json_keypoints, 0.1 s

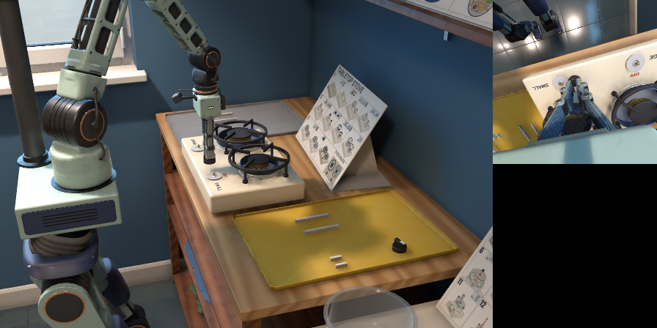R 384 227 963, 1 0 -100, 1 100 0, 9. Base. Camera 52 -1258 1667, 26 86 -44, 96 -29 -1
{"arm": {"points": [383.0, 226.8, 1082.9, 383.5, 212.6, 962.8, 383.7, 241.5, 962.9]}, "base": [0.0, 0.0, 0.000]}

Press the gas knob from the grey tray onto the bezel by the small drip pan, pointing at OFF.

{"arm": {"points": [383.0, 215.9, 1081.9, 383.6, 206.2, 961.9, 383.7, 226.2, 961.9]}, "base": [0.0, 0.2, 0.000]}
